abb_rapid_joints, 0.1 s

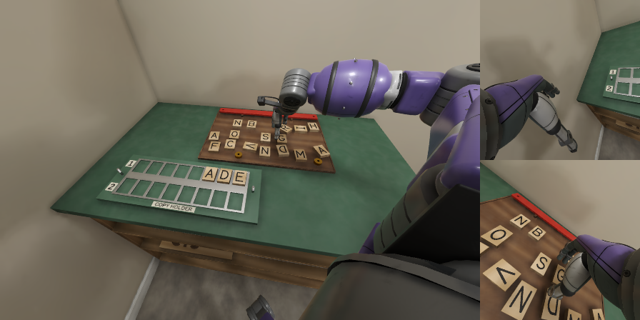R joints 107 89 -90 113 51 -73 80, 445 -478 77, -4 2 -100, 67 -74 -4, 60, tips 15 9 125, 24 84 125, 7 84 125, -10 40 66. L joints 83 39 -16 114 47 -115 30, 525 251 247, 0 0 -100, -100 0 0, 96, tips 15 12 123, 21 -106 124, 4 -106 125, -13 -107 122. Torso joints 417. Base. Head -40 47. Camera 152 -51 447, 52 -44 -73, -64 -76 0
T_ROB_R: MoveAbsJ [106.8,89.5,-89.6,113.3,51.0,-72.8,79.7], vmax, fine, tool0;
T_ROB_R: g_MoveTo 59.9;
T_ROB_R: Set_thumb [14.7,9.3,124.7];
T_ROB_R: Set_index [23.5,84.3,125.4];
T_ROB_R: Set_middle [6.6,84.1,125.3];
T_ROB_R: Set_ring [-9.8,40.1,65.6];
T_ROB_L: MoveAbsJ [82.9,38.8,-16.2,113.6,46.9,-115.2,29.8], vmax, fine, tool0;
T_ROB_L: g_MoveTo 96.0;
T_ROB_L: Set_thumb [15.0,12.0,123.1];
T_ROB_L: Set_index [21.1,-105.7,124.2];
T_ROB_L: Set_middle [4.0,-106.2,125.3];
T_ROB_L: Set_ring [-12.6,-106.9,121.5];
Set_torso [416.9];
Set_base [0.0,0.0,0.0];
Set_head [-40.1,47.1];

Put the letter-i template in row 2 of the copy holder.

T_ROB_R: MoveAbsJ [105.3,93.1,-88.5,105.9,53.7,-65.2,71.1], vmax, fine, tool0;
T_ROB_R: Set_thumb [14.7,9.6,124.7];
T_ROB_R: Set_index [23.5,83.9,125.4];
T_ROB_R: Set_middle [6.6,84.3,125.3];
T_ROB_R: Set_ring [-9.8,40.6,64.8];
T_ROB_L: MoveAbsJ [82.9,38.8,-16.3,113.5,46.8,-115.2,29.8], vmax, fine, tool0;
Set_base [0.1,0.1,0.0];
